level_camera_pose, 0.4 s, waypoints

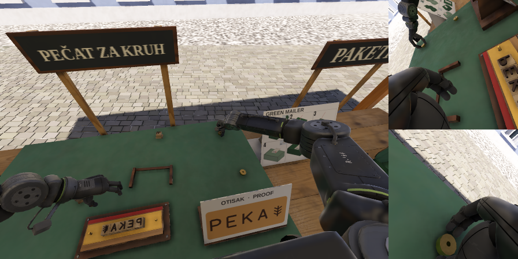R 150 593 541, 0 100 0, -18 0 98, 34, tips 13 16 104, 20 63 106, 5 63 106, -8 34 56, -18 33 50. L -290 498 158, 0 100 0, -85 0 -53, 63, tips 13 -2 104, 20 -77 105, 5 -77 105, -9 -34 55, -18 -33 50. Base. Camera 610, 0 73 69, 100 0 0
R537648385500600500482500598034t500500500i500500500m500500500r500500500l500500500 L428625290500600500415500447063t500500500i500500500m500500500r500500500l500500500 B500500500

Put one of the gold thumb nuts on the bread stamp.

R538649385500600500483500599019t500507500i500491499m500491499
